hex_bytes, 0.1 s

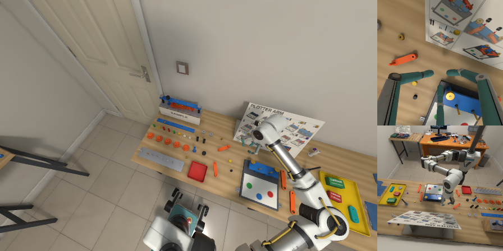R 376 774 280, 0 100 0, 87 0 -49, 35, tips 0 -24 199, 21 12 200, -21 12 199. Base. Camera 1679, -1 87 50, 100 1 0

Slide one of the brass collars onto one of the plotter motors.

8706A08417FF804706CC4800800800800800800800800800800800800
